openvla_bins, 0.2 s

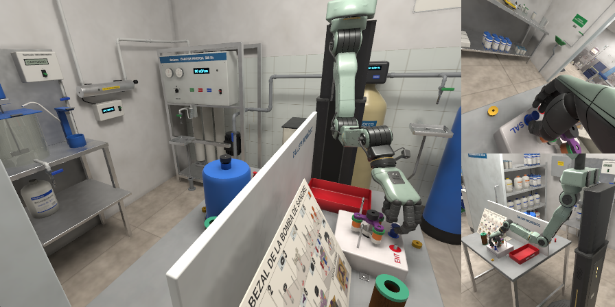R 490 205 672, 6 94 33, 1 33 -94, 29, tips 19 32 148, 31 80 150, 8 80 149, -13 48 80. Base. Camera 576, -5 -92 -38

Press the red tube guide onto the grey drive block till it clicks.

115 108 117 136 127 130 71 128 128 128 128 128 128 128 128 128 128 128 128 128 128 128
